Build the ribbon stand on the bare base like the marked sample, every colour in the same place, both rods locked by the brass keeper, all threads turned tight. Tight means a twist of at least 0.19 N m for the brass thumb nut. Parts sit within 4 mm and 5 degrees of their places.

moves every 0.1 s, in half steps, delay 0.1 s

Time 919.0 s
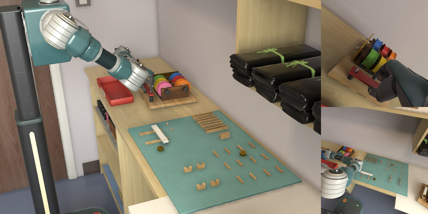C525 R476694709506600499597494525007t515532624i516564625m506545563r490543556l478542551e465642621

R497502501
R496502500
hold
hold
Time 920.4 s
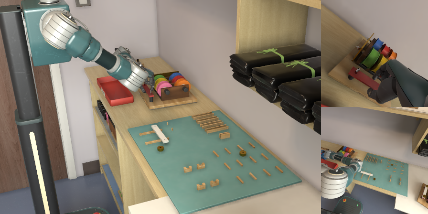C525 R475695709506600499597494525015t515527625i515569626m506544564r490542557l478541552e465642621

R498498499m500500506r500499506l500499504
R498482499m500500505r500500504l500500503
R499464497t500498500i499501500m500499503r500500504l500500502
R502452483m500500502
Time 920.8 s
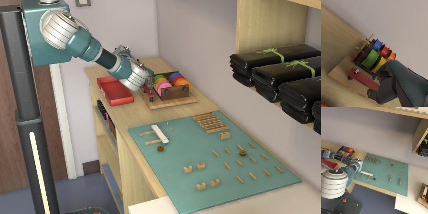C525 R475693709506600499597494525015t515526625i515568626m506544571r490540563l478540557e465642621

R503452463500498500500i500501500m500500502r500500502
R508474435l501500501e531496439
R512500410501498498500e530504414
R513514399501498498500e525508398
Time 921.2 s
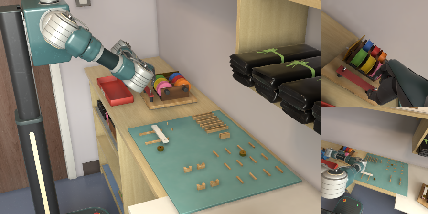C525 R477685699507600500596494526017t515524625i515570626m507543574r490541566l479540559e470641614

R511516398500498500500l500499501e518506395
R511516398500498500500e513498395
R511516398500496500500e510492393
R512514401e503488392
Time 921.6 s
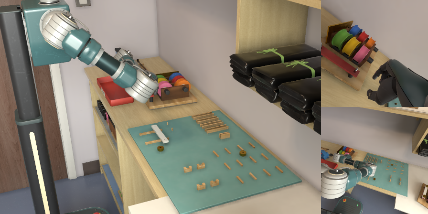C525 R480688676507600501596493528017t515524625i515570626m507543574r490541566l479539560e475642592

R512514401500498500500e496484393
R512516401500498500500e492478393
R512516401498498499500e487472393
R512514401499496497500e480464393
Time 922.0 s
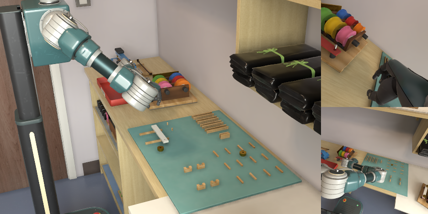C525 R483692654507600501595493530017t515524625i515570626m507543574r490541566l479539560e474638568

R512514401e475458395
R510514400500498500500e468454399
R512514401500498500500e464450403
R512514405500498500500e462448411
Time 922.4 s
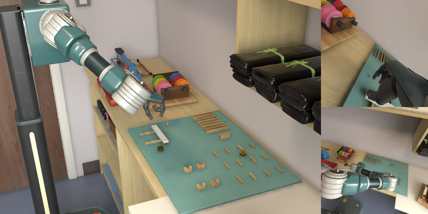C525 R486694635508600501594492532017t515524625i515570626m507543574r490541566l479539560e469630545

R510514413501498498500e464448426
R508514437e472462450
R504514462500498500500e480478469
R502510483
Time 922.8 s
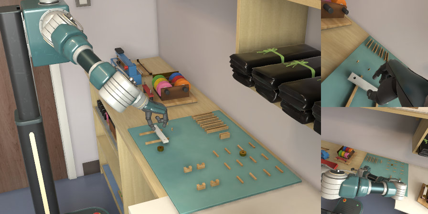C525 R489698615509600502594491533017t515524625i515570626m507543574r490541566l479539560e462620530

R500502496
hold
hold
R497510501
R497520501500502500500
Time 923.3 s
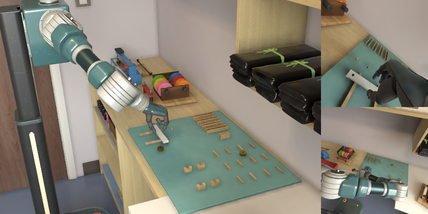C525 R489699614508600502594491534017t515524625i515570626m507543574r490541566l479539560e461619528

R496522503
R498518504
R497510501
hold
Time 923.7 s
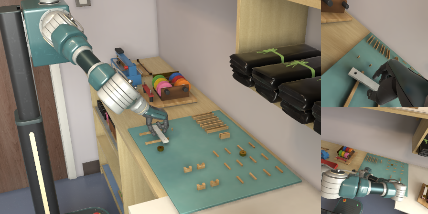C525 R489703614508600502594492533017t515524625i515570626m507543574r490541566l479539560e460621529

hold
Rt501503500i500497500
Rt500506500i500494500
hold
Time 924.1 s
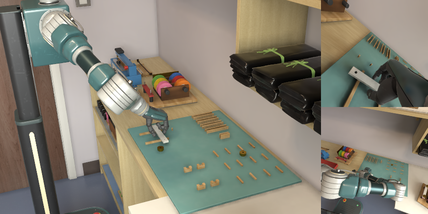C525 R489704614508600502594492533015t515525625i515568626m507543574r490541566l479539560e460621529

Rt500505500i500494500
Rt500505500i500494500
Rt500502499i500496499
Rt500507498i501492497m500500498r500500499l500500498
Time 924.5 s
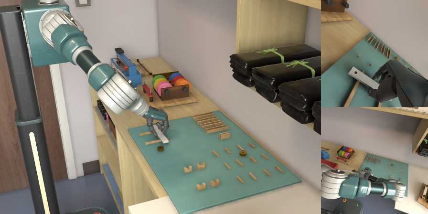C525 R489703614508600502594492533009t515530625i515563626m507543574r490541566l479539560e460621529

Rt501512496i502488496m500500497r500500497l501500497
Rt501514496i502488496m500500497
Rt502515496i502488496m500500497r500500497l501501497
Rt501514496m500500497r500500497
Rm500500497l500500498
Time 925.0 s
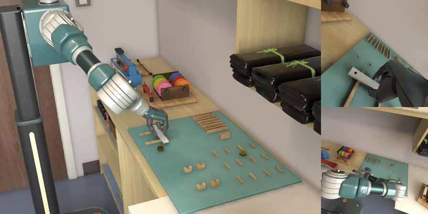C525 R489704613508600502594492533007t515530624i515562625m507544571r490540563l479539556e460621529

Rm500500497r500500497l500500498
R498496504
R496484507m500500497r500501497l500501498
R494470517
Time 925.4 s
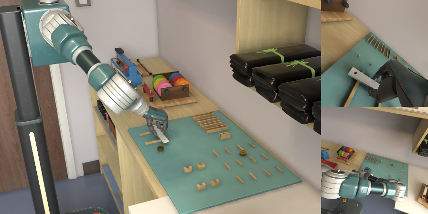C525 R489704614508600502594492533007t515530624i515562625m507544568r490540560l479540554e460621529

R486470545500502500500m500500497l500501498
R477478576r499501498
R472482591500502500500e535548572
R470482595m500501498r499501499l500501499e535546581
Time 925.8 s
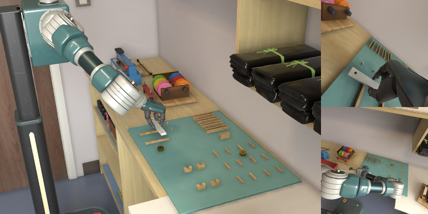C525 R487698620508600502594492532007t515530624i515562625m507544565r491541557l479541552e464625535

R472482596499502502500e531546590
R472482596499504502500e524546593
R470484595e518544597
R470482595500502500500e515538599
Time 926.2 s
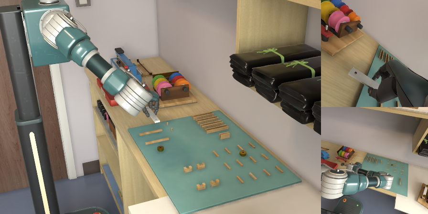C525 R481694644507600502595493530008t515530624i515562625m507545562r490542556l478542551e470636555

R470482595500502500500e509532601
R472482596500502500500e504526603
R476482596500504500500e499520603
R481482596e497514604
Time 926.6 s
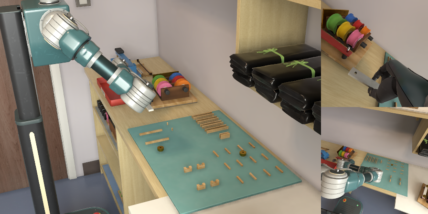C525 R475691662507600502595493529008t515530624i515562625m507545562r490542556l478542551e472643577

R489482597500502500500e494506600
R497482599500502500500e493498597
R504482598500502500500e491490594
R512482596500502500500e490486591
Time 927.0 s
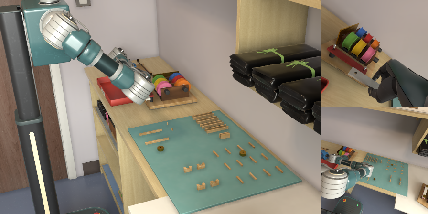C525 R472687686506600501596494526008t515530624i515562625m507545562r490542556l478542551e471645600

R515484590500502500500e491478585
R512486582500502500500e501462577
R510496556e502468553
R505508530e498486526
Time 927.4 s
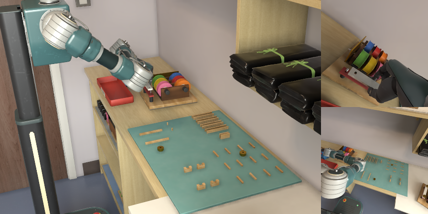C525 R475684705506600500597494525008t515530624i515562625m507545562r490542556l478542551e469640618

R499510511
R499502502
hold
hold
